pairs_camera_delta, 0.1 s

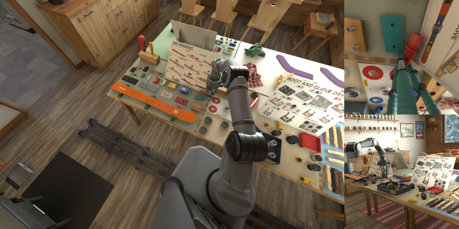R 307 -147 964, 10 50 86, -41 -77 50, 29. Base. Camera 826, 0 -43 -90

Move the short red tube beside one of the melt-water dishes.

position x=+0 y=-13 z=-29 grip=-14 | base forward=+0 left=+0 turn_left=+0.0
